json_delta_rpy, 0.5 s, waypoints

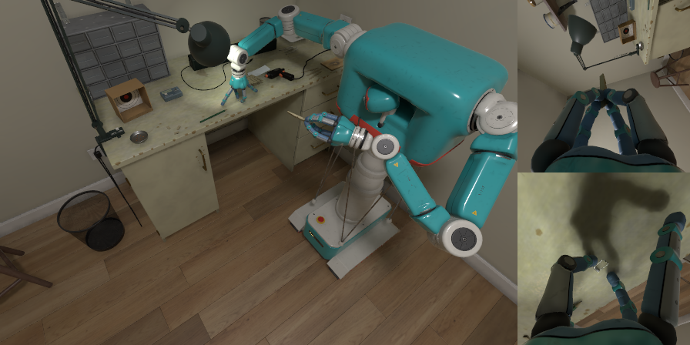R 326 -581 763, -1 -1 -100, 0 100 -1, 23, tips 0 -21 123, 92 0 112, 0 15 123, -95 0 110. L 407 -54 1025, 48 -87 3, -36 -23 -91, 4, tips 0 8 122, 5 0 122, 0 -9 123, -5 0 123. Camera 881 372 1540, -37 -52 -77, -82 57 1

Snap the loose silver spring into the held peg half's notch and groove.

{"right": {"position": {"x": 0.1, "y": 0.1, "z": -0.2}, "rotation": {"roll": 0.3, "pitch": 0.2, "yaw": 0.0}, "grip": 0.13, "thumb": {"thumb_x": 0.0, "thumb_y": 5.5, "thumb_z": -0.1}, "index": {"index_x": 4.2, "index_y": 0.0, "index_z": -3.9}, "middle": {"middle_x": 0.0, "middle_y": -0.2, "middle_z": 1.0}, "ring": {"ring_x": -1.0, "ring_y": 0.0, "ring_z": -1.0}}, "left": {"position": {"x": 0.5, "y": -0.1, "z": -0.2}, "rotation": {"roll": 0.1, "pitch": -0.5, "yaw": -0.4}, "grip": 0.00, "thumb": {"thumb_x": 1.0, "thumb_y": -26.0, "thumb_z": -21.0}, "index": {"index_x": -29.0, "index_y": 2.0, "index_z": -24.0}, "middle": {"middle_x": 2.0, "middle_y": 35.0, "middle_z": -32.0}, "ring": {"ring_x": 32.0, "ring_y": 2.0, "ring_z": -28.1}}}
